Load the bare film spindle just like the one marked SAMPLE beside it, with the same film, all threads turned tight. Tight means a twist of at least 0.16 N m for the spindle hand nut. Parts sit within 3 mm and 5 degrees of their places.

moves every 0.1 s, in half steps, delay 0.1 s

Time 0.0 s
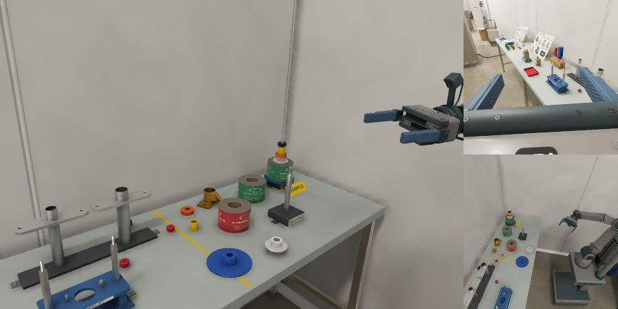C519 R572542416403507477477492597110e651519346

hold
R500496500
R500486500e500486500
R500472500e500470500
R500458500e500460500
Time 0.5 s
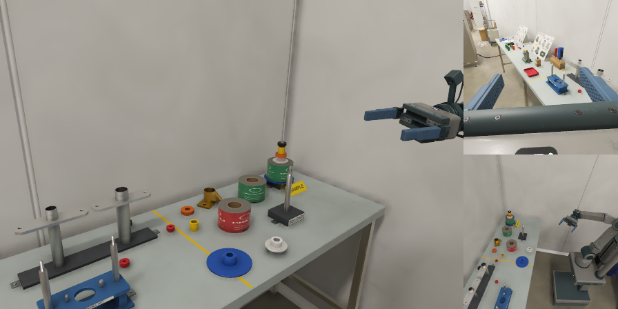C519 R572539416403507477477492597110e651516346

R500450500e502458498
R500450500e502458498
R500456500e500458500
R500456500e500458500
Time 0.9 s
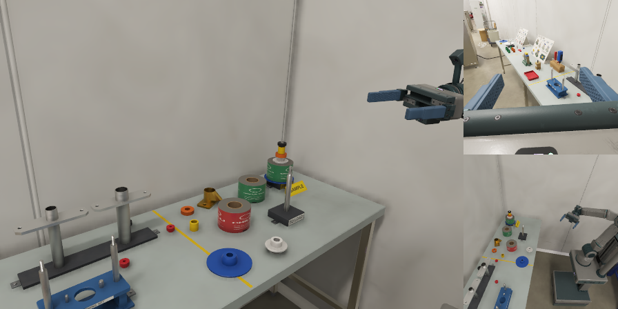C519 R572529416403507477477492597110e651507346

R500456500e500458500
R500460500e500458500
R500460500e500458500
R500458500e500458500
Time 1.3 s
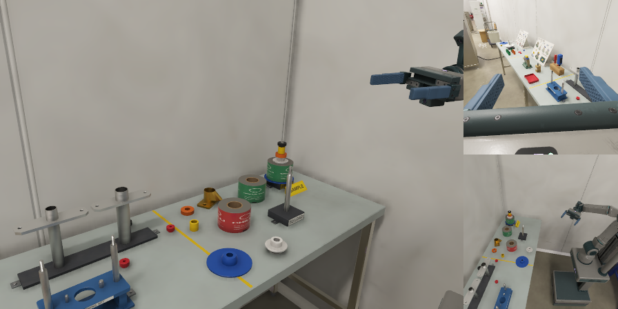C519 R572520416403507477477492597110e651498346

R500458500e500458500
R500460500e500458500
R500464500e498458502
R500474500e498460502
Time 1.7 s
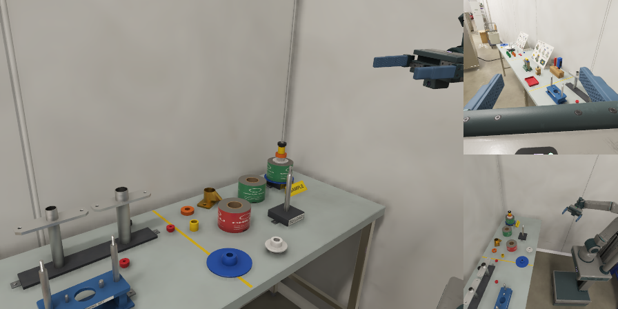C519 R572511416403507477477491597110e651488346

Re498476502
hold
hold
hold
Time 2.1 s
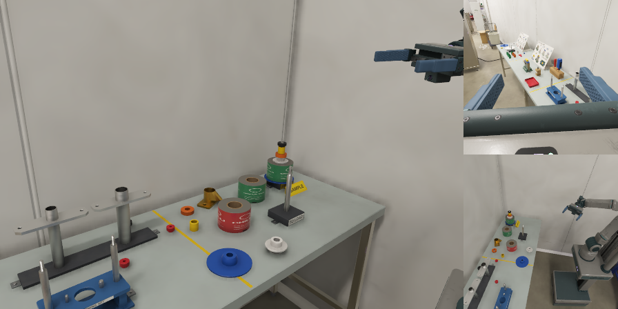C519 R572510416403507477477492597110e651485346

hold
hold
B505500499
B513500496
B524500492
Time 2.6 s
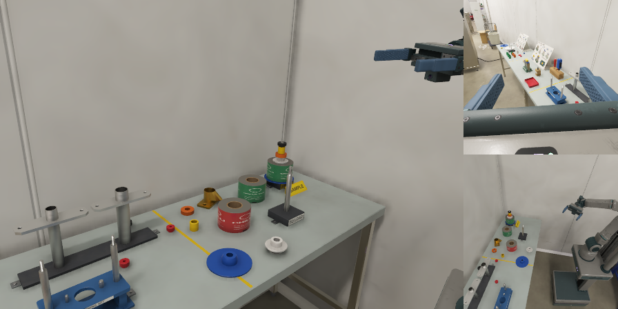C519 R571509417403507478477491597110e649486348

B534500488
B543499485
B550499482
B557499481
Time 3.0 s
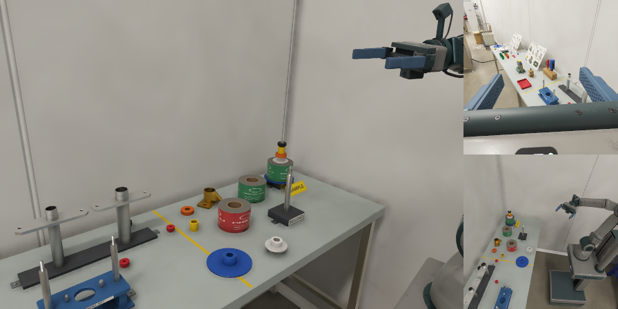C519 R561509432402507482481491598110e636485358

B562499480
B566499478
R500500502 B569498477
B569498477
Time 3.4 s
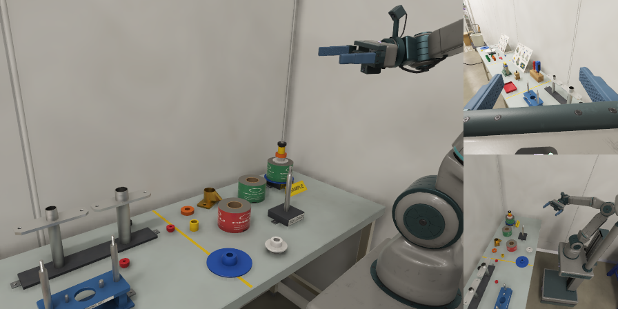C519 R546510456401507488487492599110e616485377

B568498478
B565499481
B561499482
B555499482
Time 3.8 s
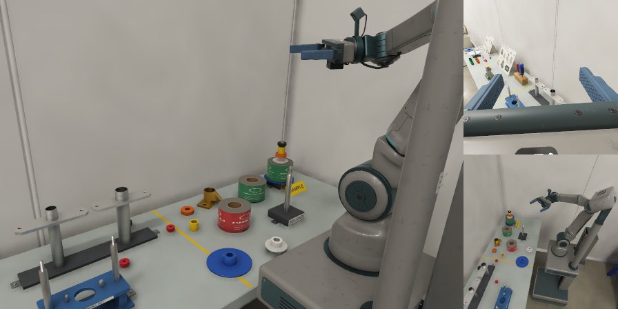C519 R532510480400507494493492599110e597485398

B548499483
R502498498 B540499487
B531500491
B521500495
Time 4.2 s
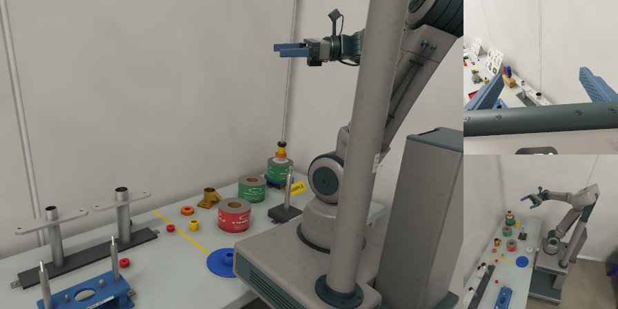C519 R524510497400508498498492600110e586485411

B511500497
hold
hold
hold
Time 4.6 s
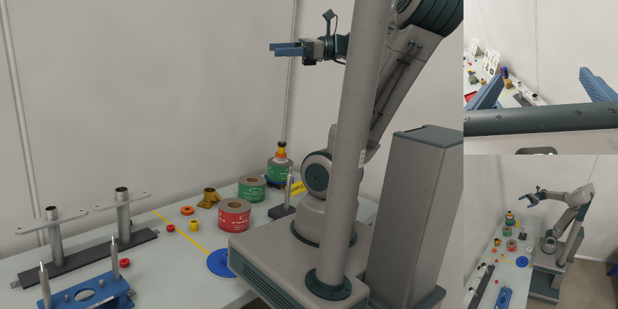C519 R523509499400507499498492600110e584485413

hold
R498504500500500500491
R495520497500498498500
R491540493501496496500
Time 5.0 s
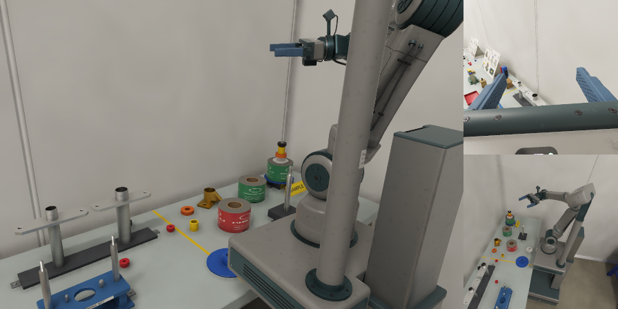C519 R523511499400508499498491600101e584485414

R485568490503492494500
R478588487503490490500
R474602487502488488500
R474606487504486485500
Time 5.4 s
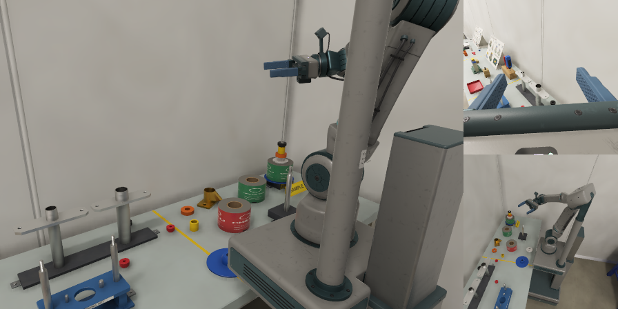C519 R519529496401514492490490599101e580483421

R474608487504484483500
R474608487504482483500
R474608485505482481500
R474610485505482481500
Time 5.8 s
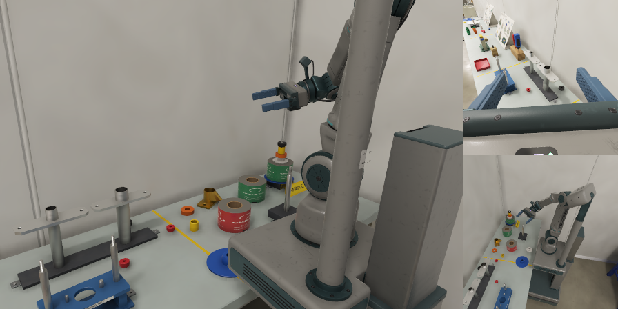C519 R513552493406527480476488596101e566480437

R475608483505480481500
R477608483505480479500
R477608483505480479500
R479608481505480481500
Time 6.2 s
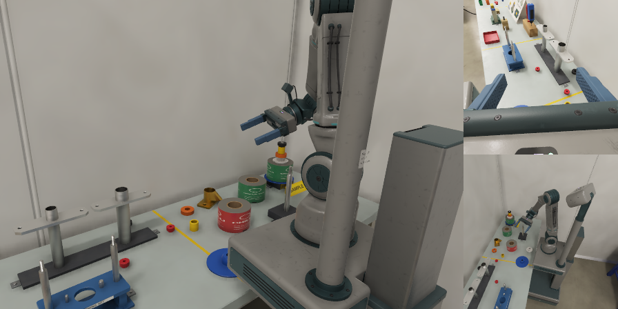C519 R509576489414541468461489591101e546482455

R479610479505482481500
R481608478505482479500e414542562
R483606476507482479500
R482606474507482481500
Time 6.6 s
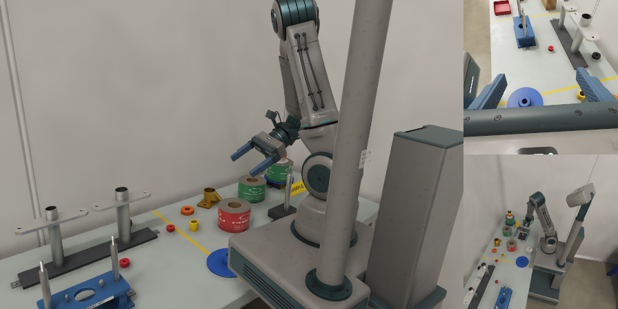C519 R504599484426553459447491584101e528491470

R484606472506482483500
R484606470504482483500
R483606468506484483500e420568537
R485604466506486483500e421572529
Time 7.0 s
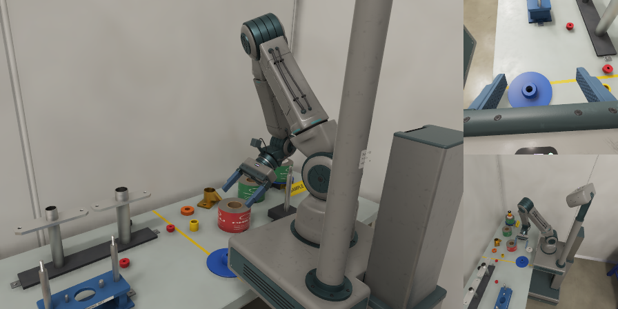C519 R501623477439563452435496576101e511505480

R487598465504488485500e429572524
R490588469505490489500e440570518
R493568477503492492500
R496546484
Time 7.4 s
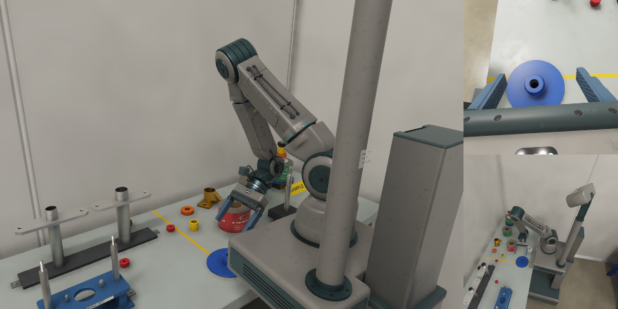C519 R499641470449569449429500570101e498520484

R499522492502498498500
hold
hold
R500500500
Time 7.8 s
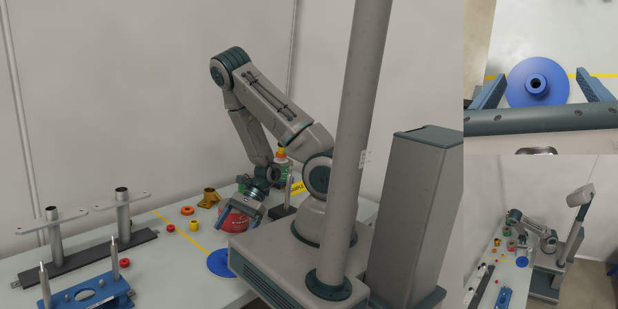C519 R499644469450570449428500570101e496522485

R500502500500500500490
R499512494
R500526488500500500472
R500542482
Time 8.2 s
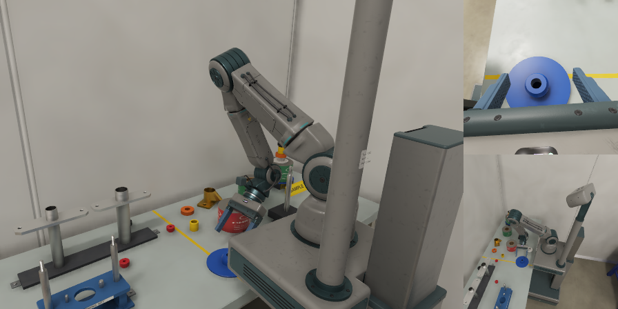C519 R498647468450570449428500570073e495525486

R499552480500500500495
R500552484
R501544494e480550515
R500534500
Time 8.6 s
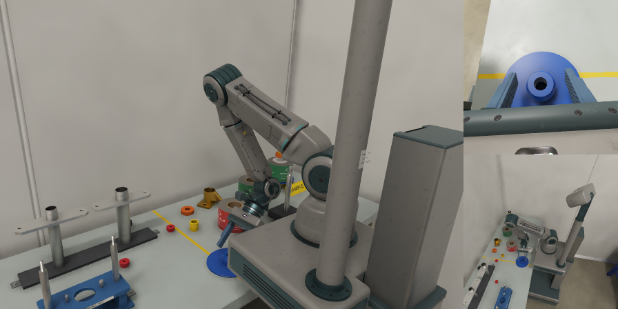C519 R498657465450570449428500570068e490537491

R500528500
hold
R500504500500500500497
hold
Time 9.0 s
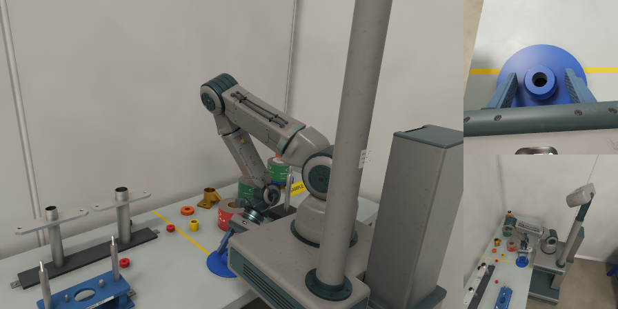C519 R498661465450570449428500570065e489541492

hold
hold
hold
R500500500500500500466
hold
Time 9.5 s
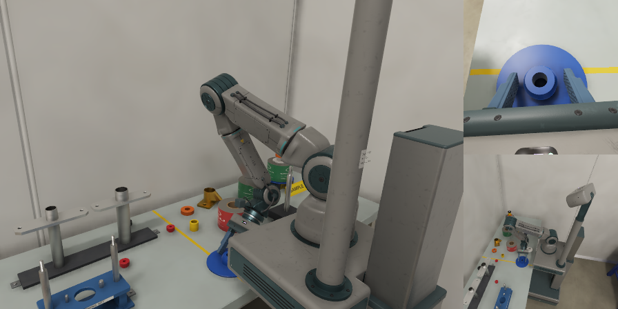C519 R498661464450570449428500570048e489541492

hold
hold
R501490504
R499472510
R499452524500508500500
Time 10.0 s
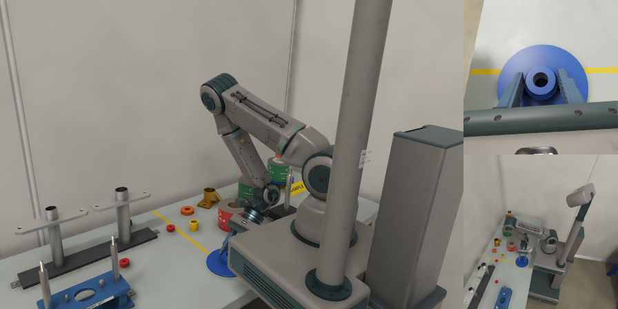C519 R498660465450570449428500570048e490538491

R498434543500520500500
R498424557500530500500
R501424564500534500500e548424483
R503428566500536502500e548432481
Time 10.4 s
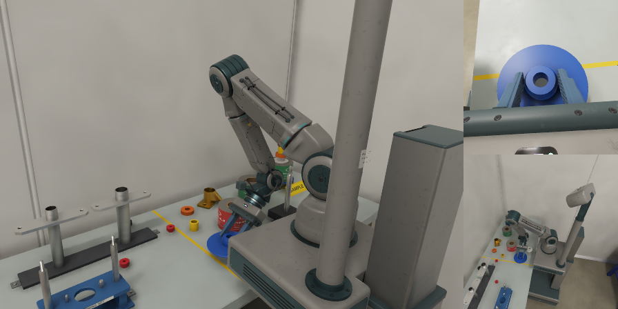C519 R498646475443570458441500580048e499521488

R503432568500536502500
R507434568498538500500
R509438567498538500500
R513440567500538500500
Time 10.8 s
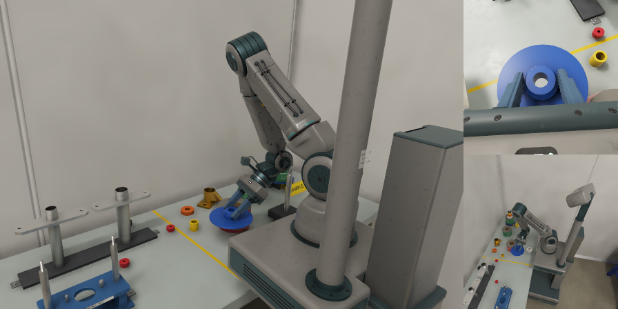C519 R499631490433570475465501594048e510508484

R517442568500536500500
R521444568500536500500
R523446567500538502500
R527448567500538502500e536464469
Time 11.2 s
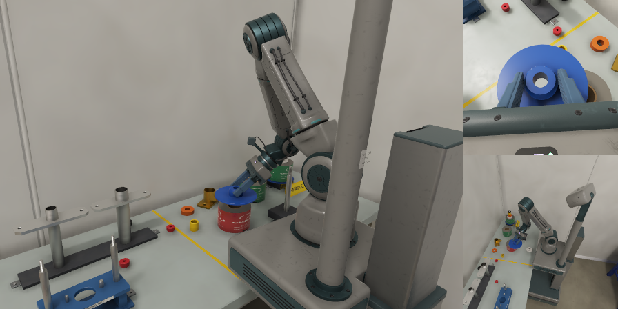C519 R502619505429570494492501600048e521498477

R533450566500538500500e534468467
R539454565502536500500e534470469
R545456564502536500500e535474473
R553460561500538500500
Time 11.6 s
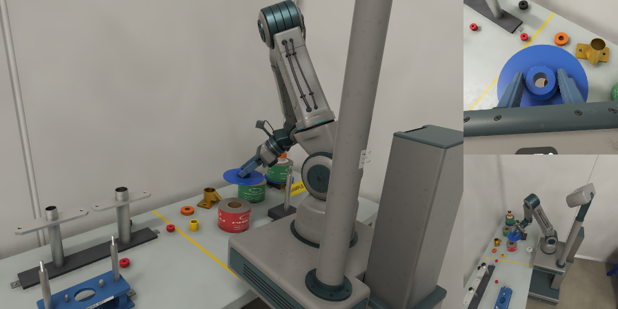C519 R510609519430570514520500598048e528491471

R558464559500538500500
R566470556500538500500
R574478552500538500500
R583488545500538500500
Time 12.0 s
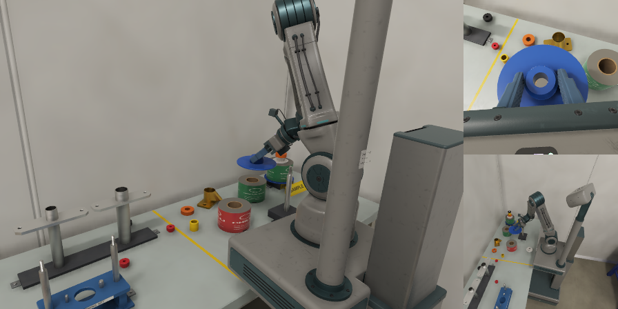C519 R523601532437570533547500588048e534488468

R590496536500536500500e510502515
R592504526500536500500e505508524
R589512518500534500500
R578516510500530500500
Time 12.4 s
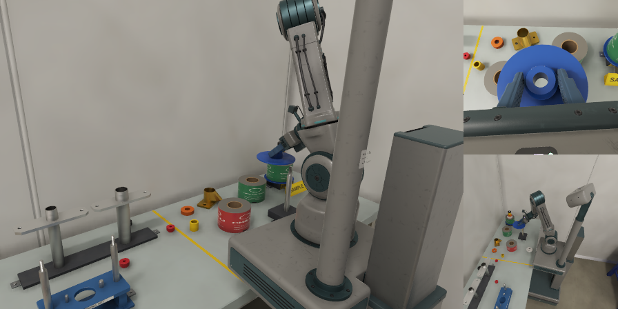C519 R542601539448570549569501573048e537490473

R559516502500522500500
R534512499500512498500
hold
R502500500500502500500
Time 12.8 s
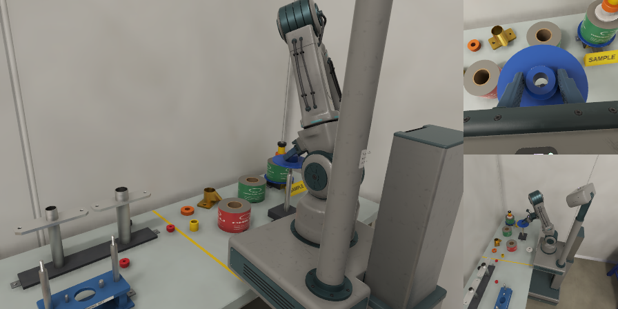C519 R553604540455570555578500563048e537491477

hold
hold
R496512501
R492526503
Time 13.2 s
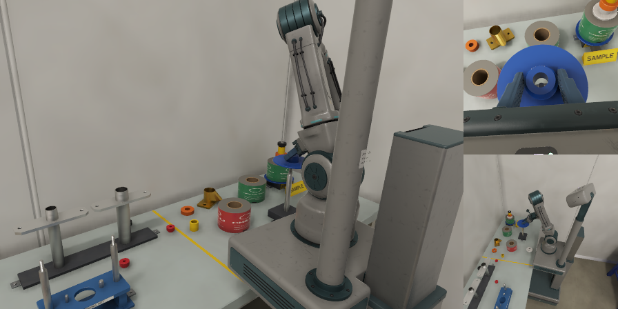C519 R553604540456570556578500562048e537492478

R494536503502500500500
R498542500
R500552500
R500564502e481560571
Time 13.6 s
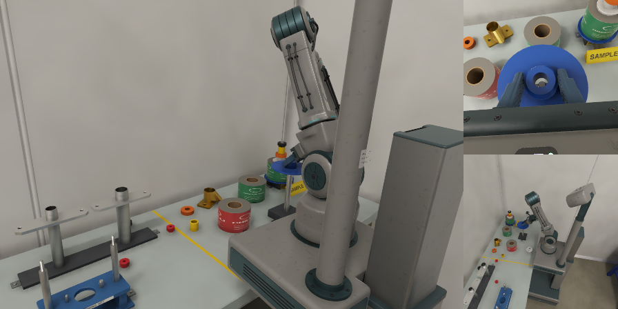C519 R552613540456570556578500562048e534500489

R500580502e481578583
R498594500e486592589
R499602504e492600586
R499602504e498602577
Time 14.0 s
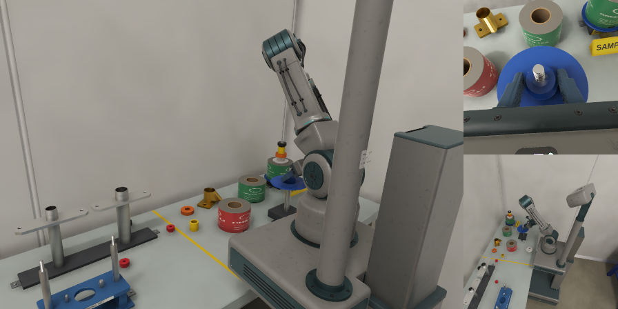C519 R552631540455570556578500562048e531519507

R498594502e499596563
R498586502e499588551
R498566502e499566534
R501542504
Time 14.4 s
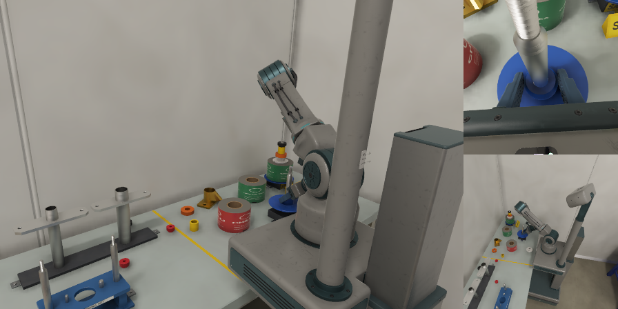C519 R552651540456570556579500562048e531537518

R499520504
hold
hold
R498504502500500498517
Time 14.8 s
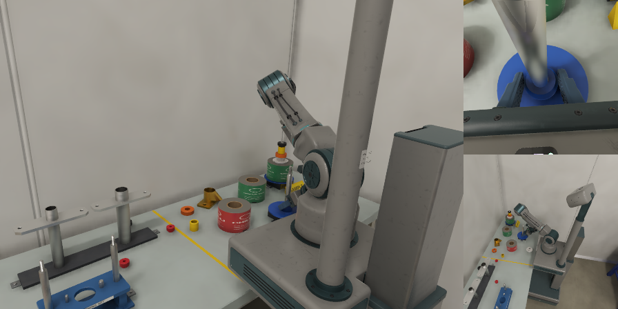C519 R552654540455570556578500562048e531540519

hold
hold
hold
R505490493
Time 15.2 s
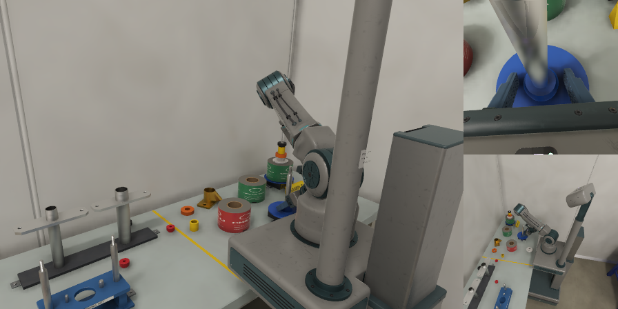C519 R552655540456570556578500562065e531540519

R514478484
R527460474496502499489
R542442466492506497500
R553430473489510495494e513422464
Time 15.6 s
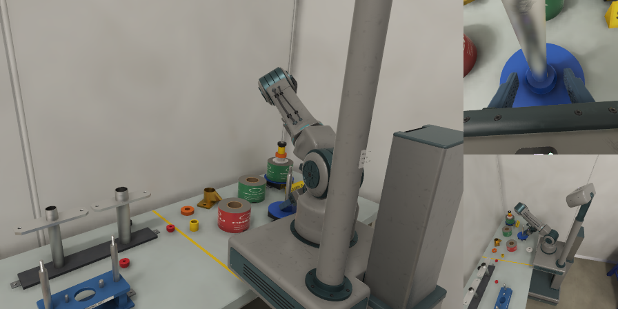C519 R556649537457572555579500561054e534532517

R559422492485512492500e507412447
R557422518483512490500e500410437
R550426542481512491500e493422436
R537436566481512491500e484442446
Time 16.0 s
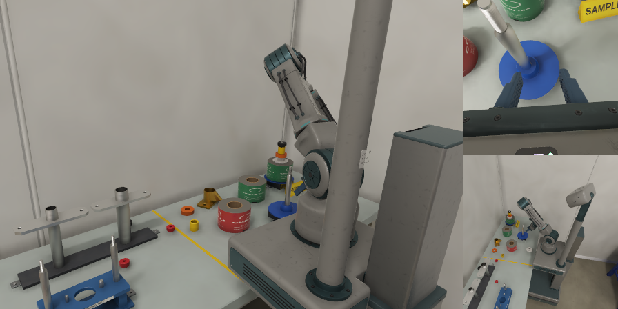C519 R568632537466579550584502554053e534514504

R517448582483512490500e474466459
R494462592485514492500e464490475
R472478593485514492500e456508490
R454492589487512494500e451520499
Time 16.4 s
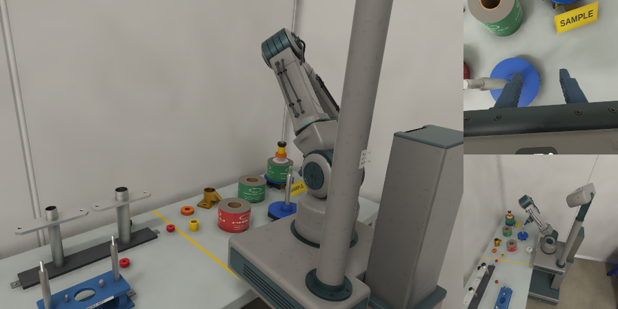C519 R570622555476587542589503546053e528510499

R439504583491512495500e448530503
R427516573493514495500
R420526563494514497500
R417534556495514497500
